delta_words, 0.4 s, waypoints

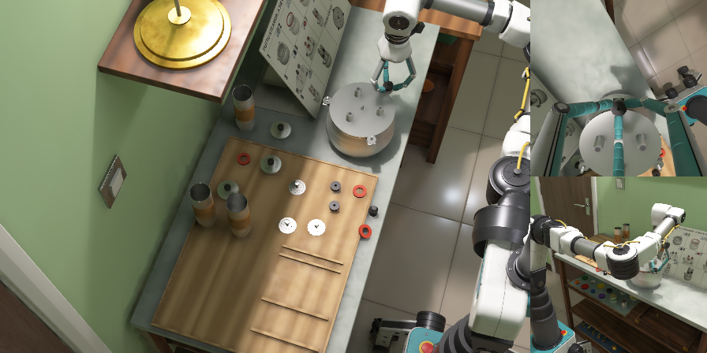R 251 1611 1124, 0 100 0, 16 0 -99, 21, tips 0 -17 199, 15 9 199, -14 8 199. Base. Camera 1747, -4 88 47, 100 4 0

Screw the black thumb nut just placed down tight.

R away 1 cw 59 close 15t500509497i487491495m510490496 B500500500
